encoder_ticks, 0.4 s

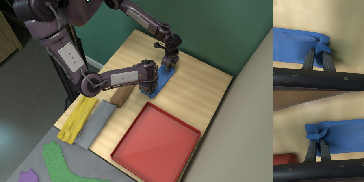R joints 31 14 -72 68 -47 -54 123, 402 -19 817, 14 -2 -99, 21 98 1, 9. L joints 1 1 -6 74 -13 -71 7, 440 165 814, 4 -6 -100, 19 98 -5, 18. Torso joints 938. Base. Camera 561 -633 1957, -17 45 -88, 92 40 2
2399,2204,1226,2819,1518,1436,3443,9,2057,2058,1979,2888,1902,1237,2131,18,938,0,0,2048

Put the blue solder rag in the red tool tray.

2398,2203,1224,2815,1521,1439,3441,8,2054,2058,1966,2884,1910,1245,2136,10,937,0,0,2048
